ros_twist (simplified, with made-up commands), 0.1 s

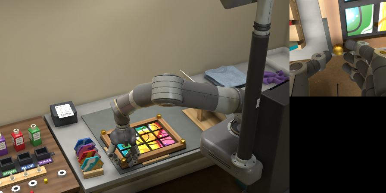R 463 312 68, 0 0 -100, -40 -92 0, 26, tips 0 -26 176, 30 24 178, 0 23 178, -30 23 178. Base. Camera -825 1214 1363, 67 -53 -52, -63 -78 -1

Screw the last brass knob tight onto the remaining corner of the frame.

twist: {linear: {x: 0.000, y: 0.000, z: 0.000}, angular: {x: 0.00, y: 0.00, z: 0.00}}
gripper: {position: 0.018}
thumb: {thumb_x: 0.000, thumb_y: 0.018, thumb_z: 0.000}
index: {index_x: 0.000, index_y: -0.020, index_z: 0.000}
middle: {middle_x: 0.000, middle_y: -0.026, middle_z: 0.000}
ring: {ring_x: 0.000, ring_y: -0.020, ring_z: 0.000}
cmd_vel: {linear: {x: 0.000, y: 0.000}, angular: {z: 0.00}}
